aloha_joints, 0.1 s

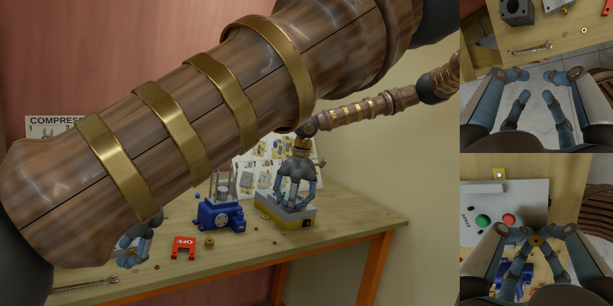R joints 63 75 -119 106 66 -68 -70, 574 -332 89, 0 0 -100, -52 85 0, 23, tips 0 -22 177, 21 0 176, 0 21 176, -22 0 177. L joints 87 63 -119 132 -151 79 -19, 531 346 164, 40 9 -91, 27 -96 2, 43, tips 0 31 178, 31 0 179, 0 -31 179, -31 0 179. Torso joints 617. Camera -85 634 601, 69 -66 -29, -66 -74 11
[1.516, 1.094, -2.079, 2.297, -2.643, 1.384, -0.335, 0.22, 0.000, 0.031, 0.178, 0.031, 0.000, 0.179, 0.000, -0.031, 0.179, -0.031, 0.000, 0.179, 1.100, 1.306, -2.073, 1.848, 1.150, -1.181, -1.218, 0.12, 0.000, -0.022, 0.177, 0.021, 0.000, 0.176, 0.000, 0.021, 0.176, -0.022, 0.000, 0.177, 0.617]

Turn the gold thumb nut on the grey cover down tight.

[1.516, 1.093, -2.080, 2.296, -2.645, 1.384, -0.334, 0.22, 0.000, 0.031, 0.179, 0.032, 0.000, 0.179, 0.000, -0.032, 0.179, -0.031, 0.000, 0.179, 1.130, 1.246, -2.026, 1.846, 1.110, -1.251, -0.811, 0.04, 0.000, -0.013, 0.172, 0.009, 0.000, 0.170, -0.001, 0.009, 0.169, -0.009, -0.001, 0.170, 0.618]
